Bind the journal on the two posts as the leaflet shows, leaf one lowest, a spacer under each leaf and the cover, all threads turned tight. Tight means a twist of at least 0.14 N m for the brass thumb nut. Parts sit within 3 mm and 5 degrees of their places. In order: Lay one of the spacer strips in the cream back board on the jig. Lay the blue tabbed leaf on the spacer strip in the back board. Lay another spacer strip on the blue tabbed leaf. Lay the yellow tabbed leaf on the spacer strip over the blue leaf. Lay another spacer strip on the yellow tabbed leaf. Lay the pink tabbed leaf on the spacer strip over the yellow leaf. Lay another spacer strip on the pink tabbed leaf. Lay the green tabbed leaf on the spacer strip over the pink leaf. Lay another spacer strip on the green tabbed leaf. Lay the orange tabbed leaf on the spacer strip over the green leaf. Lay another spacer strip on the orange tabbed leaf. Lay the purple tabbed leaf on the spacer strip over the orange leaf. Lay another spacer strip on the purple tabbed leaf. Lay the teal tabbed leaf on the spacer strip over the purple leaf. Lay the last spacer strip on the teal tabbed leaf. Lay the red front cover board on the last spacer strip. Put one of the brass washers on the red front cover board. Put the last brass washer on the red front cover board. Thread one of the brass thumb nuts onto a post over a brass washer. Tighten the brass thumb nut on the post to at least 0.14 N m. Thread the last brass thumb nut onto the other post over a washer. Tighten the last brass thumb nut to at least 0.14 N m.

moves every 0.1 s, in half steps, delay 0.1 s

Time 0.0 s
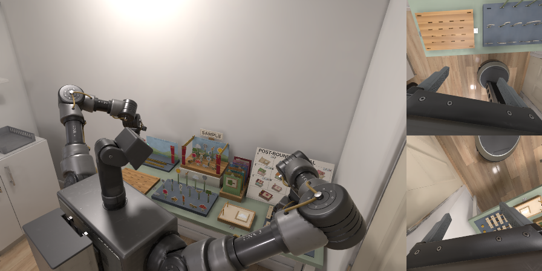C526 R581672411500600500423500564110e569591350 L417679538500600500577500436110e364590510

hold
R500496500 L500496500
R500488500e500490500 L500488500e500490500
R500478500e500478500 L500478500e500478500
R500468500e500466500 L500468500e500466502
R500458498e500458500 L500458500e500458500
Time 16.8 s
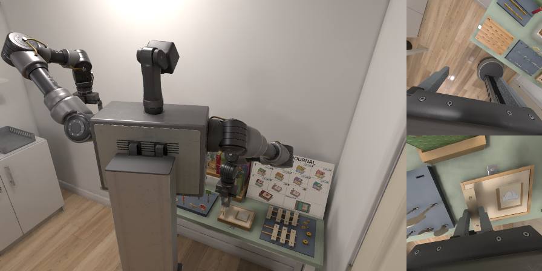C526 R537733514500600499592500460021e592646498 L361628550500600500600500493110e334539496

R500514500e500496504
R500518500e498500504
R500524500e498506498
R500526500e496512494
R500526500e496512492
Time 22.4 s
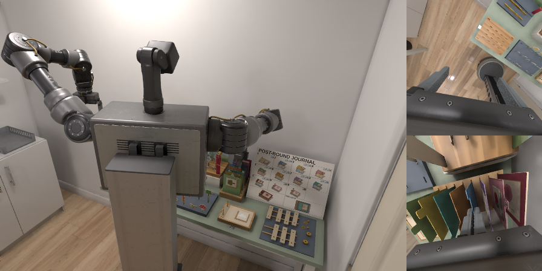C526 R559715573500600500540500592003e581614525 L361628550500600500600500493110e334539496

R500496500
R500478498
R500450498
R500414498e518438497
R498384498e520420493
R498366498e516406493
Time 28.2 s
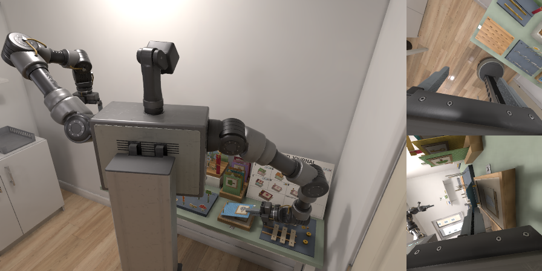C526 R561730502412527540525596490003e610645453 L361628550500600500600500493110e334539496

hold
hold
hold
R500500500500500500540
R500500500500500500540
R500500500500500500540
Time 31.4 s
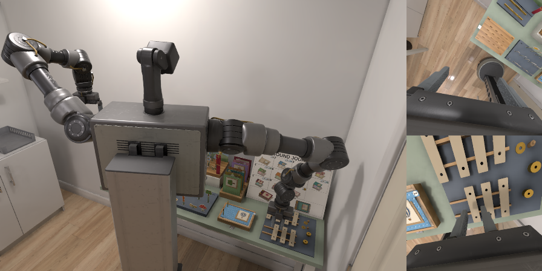C526 R597736481500600500591500460030e621615454 L361628550500600500600500493110e334539496

R498532502
R498538500e493522524
R500534500e493518524
R500524502e494518514
R500514498
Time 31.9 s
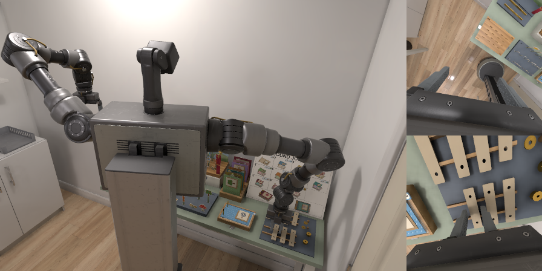C526 R596743482500600500591500459030e620619459 L361628550500600500600500493110e334539496

hold
hold
hold
hold
R500500500500500500486
hold
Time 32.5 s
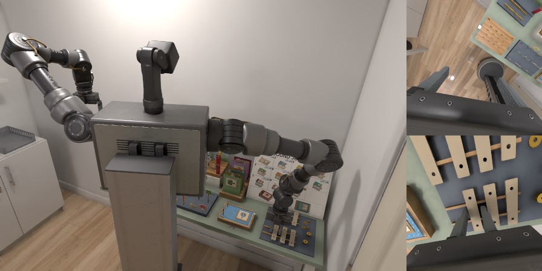C526 R596745482500600500591500459030e619620459 L361628550500600500600500493110e334539496

hold
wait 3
R500500500500500500493
R500498500500500500504
R500494500
R498474500
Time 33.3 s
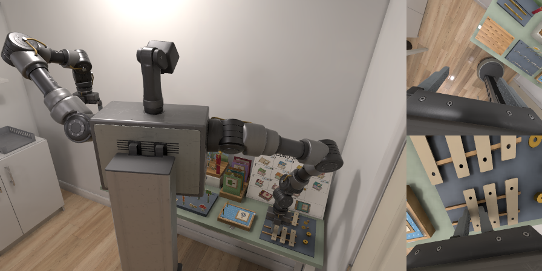C526 R596745482500600500591500459021e619620459 L361628550500600500600500493110e334539496

R492452504
R469434517
R443432532
R414458547
R396486559
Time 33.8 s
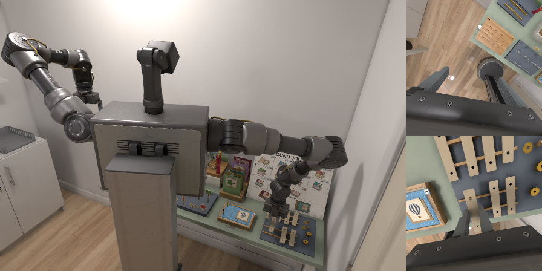C526 R590732485500600501591500459021e621614457 L361628549500600500600500493110e334539496

R388500564
R390502565e457556609
R388502564
R388502562
R394502557
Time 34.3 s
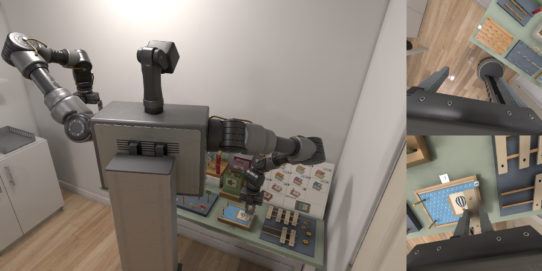C526 R563731501500600500591500459021e612628481 L361628550500600500600500493110e334539496

R406502551
R433500538
R457500523
R478500511
hold
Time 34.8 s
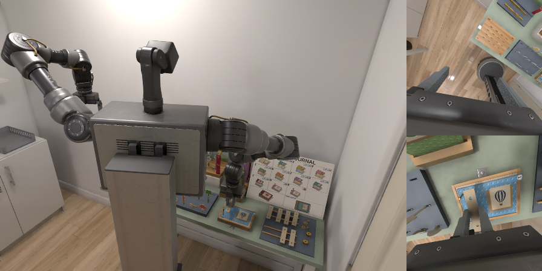C526 R542731512500600500591500459021e597636500 L361628550500600500600500493110e334539496

R498500502
hold
hold
hold
hold
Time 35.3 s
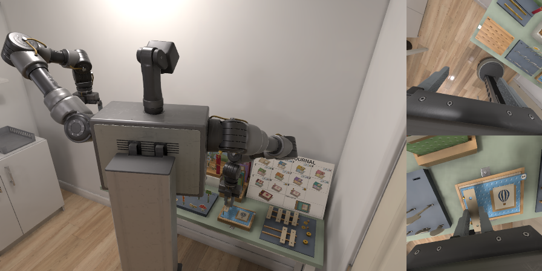C526 R540731513500600500591500459021e596637501 L361628550500600500600500493110e334539496

hold
R494500502500498500500
R486502506
R482502509
R486502510
R490502506
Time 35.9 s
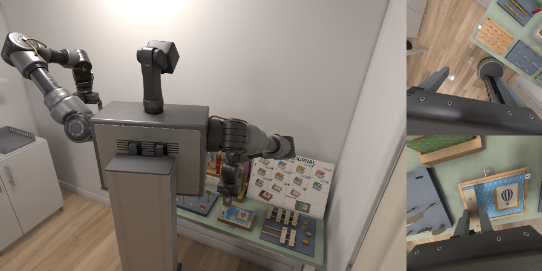C526 R538731514500600500592500460021e594638503 L361628550500600500600500493110e334539496

R496502502
R500504500
R500506500
R500508500
R500510500
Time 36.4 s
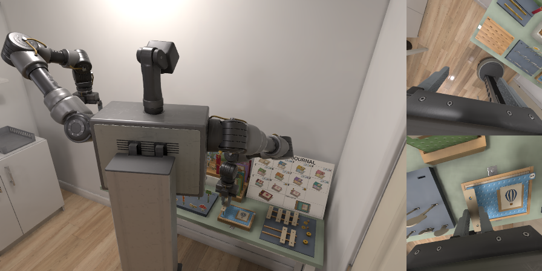C526 R537732514500600500592500460021e592639504 L361628550500600500600500493110e334539496

R500514498
R500518498
R500522500
R500524500
R500524500e496508500
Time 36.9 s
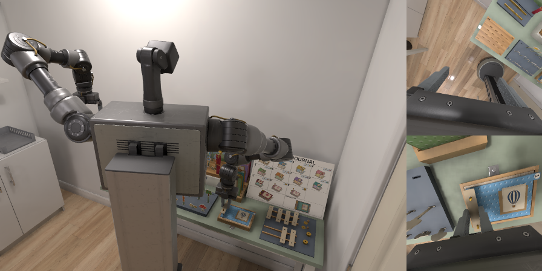C526 R537736514500600500592500460021e592641503 L361628550500600500600500493110e334539496

R500522498
R498514500
R500508500
hold
hold
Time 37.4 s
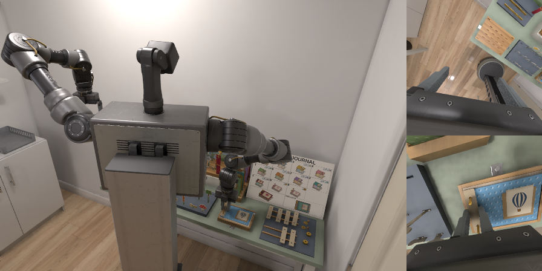C526 R537741514500600500592500460021e591643503 L361628550500600500600500493110e334539496

hold
R500500500500500500510
R500500500500500500508
hold
hold
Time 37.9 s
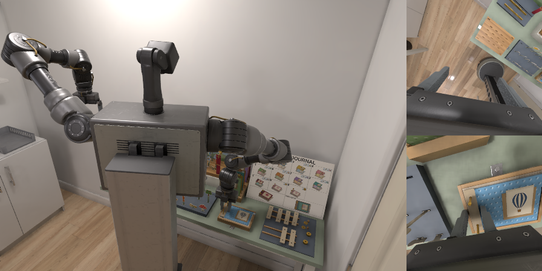C526 R537741514500600500592500460029e591643503 L361628550500600500600500493110e334539496

R500488500500496500500
R500468498500492500500
R500442502500484500500
R502416508500472500500
R505412518500460500500
